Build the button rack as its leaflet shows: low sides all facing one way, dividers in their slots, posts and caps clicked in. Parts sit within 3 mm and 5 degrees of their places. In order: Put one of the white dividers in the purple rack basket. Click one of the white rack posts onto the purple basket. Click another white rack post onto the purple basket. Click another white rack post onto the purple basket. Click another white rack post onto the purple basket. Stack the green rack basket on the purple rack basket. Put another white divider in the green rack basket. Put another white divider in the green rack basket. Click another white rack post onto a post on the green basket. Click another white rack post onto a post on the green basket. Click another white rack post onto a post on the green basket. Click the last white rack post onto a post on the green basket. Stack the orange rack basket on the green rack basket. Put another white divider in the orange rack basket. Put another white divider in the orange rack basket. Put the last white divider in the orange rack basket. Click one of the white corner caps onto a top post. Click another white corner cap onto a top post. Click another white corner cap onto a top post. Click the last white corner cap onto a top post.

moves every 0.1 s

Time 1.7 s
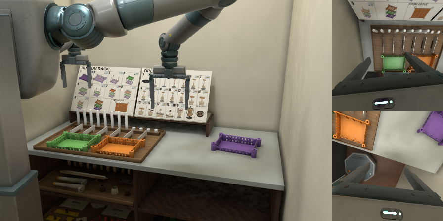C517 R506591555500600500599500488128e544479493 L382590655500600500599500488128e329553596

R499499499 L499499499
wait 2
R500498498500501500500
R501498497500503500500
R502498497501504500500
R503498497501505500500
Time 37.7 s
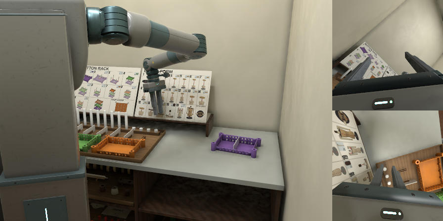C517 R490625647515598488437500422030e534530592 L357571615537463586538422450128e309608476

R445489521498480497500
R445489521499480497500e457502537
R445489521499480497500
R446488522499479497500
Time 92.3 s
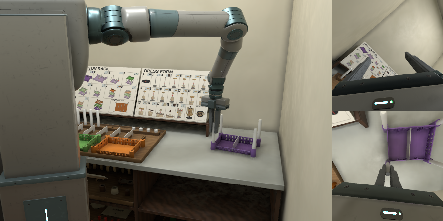C517 R560635602499600500581500441015e562506543 L357571615537463586538422450128e309609476

hold
hold
hold
hold
hold
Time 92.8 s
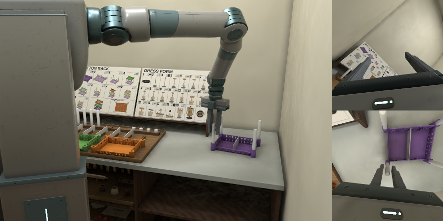C517 R561636602500600500581500441030e562507543 L357571615537463586538422450128e309609476

R499491499
R499482499e502496490 Le500499501
R499468499
R496460499500501500500
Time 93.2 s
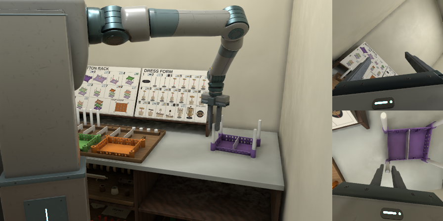C517 R560630602500600500581500441030e563505540 L357571615537463586538422450128e309608476

R483460499500509500500
R466466500500517500496
R448481502500526500500
R438495503500532500500
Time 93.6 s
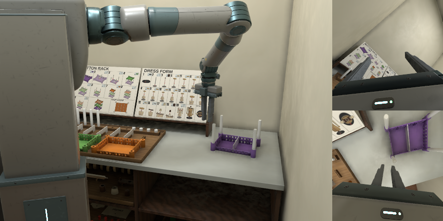C517 R549620602501600500567500426026e564502535 L357571615537463586538422450128e309608476

R431505503500535501500
R430508502500536501500
R429509502500536501500
R430509502500537501500
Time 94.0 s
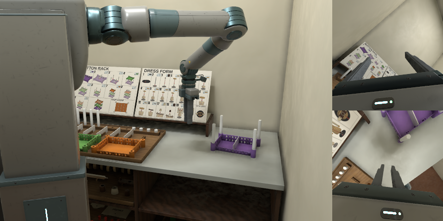C517 R526623603500600500532500405026e562506543 L357571615537463586538422450128e309608477

R430509502500537501500
R429509502500537501500
R429509502500536500500
R429509502500536500500e481530546
